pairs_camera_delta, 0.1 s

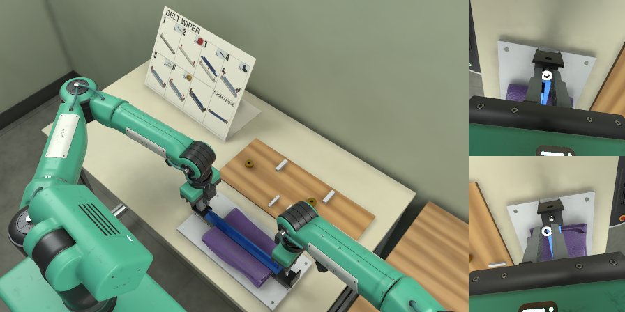R 140 269 1111, 1 61 79, -66 60 -45, 14. L -89 136 1258, 1 62 79, 67 -59 45, 14. Base. Camera 1131, -1 -62 -79

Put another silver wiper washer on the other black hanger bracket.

R: position x=-4 y=+8 z=+0 rotation rx=-0.1 ry=-0.1 rz=+0.2 grip=-14 | L: position x=+0 y=+0 z=+0 grip=-14 | base forward=+0 left=+0 turn_left=+0.0
